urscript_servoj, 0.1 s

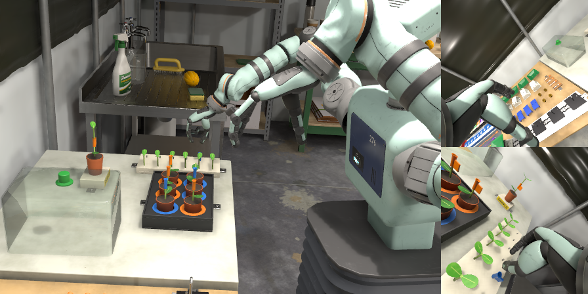R joints 43 112 -61 115 79 -32 55, 432 -481 99, 1 1 -100, 99 -13 0, 9, tips 13 24 104, 13 54 105, 5 37 62. L joints 111 97 -56 113 139 -116 84, 410 303 434, 0 0 -100, -100 0 0, 81, tips 13 10 103, 18 -89 104, 3 -90 105. Torso joints 241. Base. Camera 584 955 704, -14 -91 -40, -99 13 7
servoj([0.7506, 1.9583, -1.0679, 2.0015, 1.3781, -0.5613, 0.9560]) # right
rq_move(227) # right
set_thumb([0.013, 0.024, 0.104]) # right
set_index([0.013, 0.054, 0.105]) # right
set_middle([0.005, 0.037, 0.062]) # right
servoj([1.9445, 1.6924, -0.9765, 1.9685, 2.4308, -2.0231, 1.4666]) # left
rq_move(0) # left
set_thumb([0.013, 0.010, 0.103]) # left
set_index([0.018, -0.089, 0.104]) # left
set_middle([0.003, -0.090, 0.105]) # left
set_torso([0.241])
set_base([0.000, 0.000, 0.0000])

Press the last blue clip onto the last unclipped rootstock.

servoj([0.7100, 1.9748, -1.1051, 1.9683, 1.3757, -0.4714, 0.8767]) # right
set_thumb([0.012, 0.024, 0.104]) # right
set_index([0.013, 0.055, 0.105]) # right
